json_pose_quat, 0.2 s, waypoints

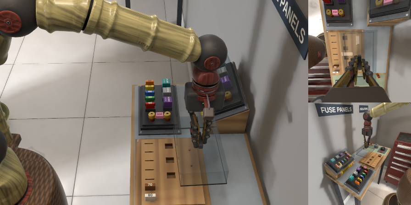R 598 112 133, 1 0 -100, 99 16 1, 11. Camera 548 -599 906, -8 73 -68, 99 10 0
{"arm": {"position": [0.598, 0.112, 0.133], "rotation": [0.005, 0.648, 0.762, 0.002], "gripper": 0.011}}

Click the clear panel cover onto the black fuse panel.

{"arm": {"position": [0.547, 0.121, 0.137], "rotation": [0.001, 0.648, 0.762, -0.002], "gripper": 0.000}}
